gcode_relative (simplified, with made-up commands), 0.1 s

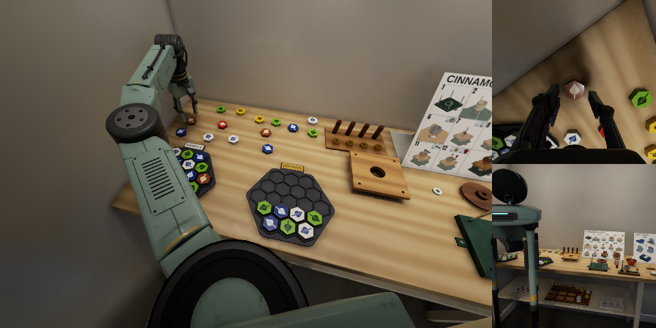R 913 106 51, 0 0 -100, 53 -85 0, 50. Base. Head -10 52. Camera 230 -13 540, 61 -11 -79, -17 -98 0

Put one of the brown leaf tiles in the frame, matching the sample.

G91 G1 X-0.1 Y-0.5 Z-3.5 A0.0 B0.1 C0.3 S50.4
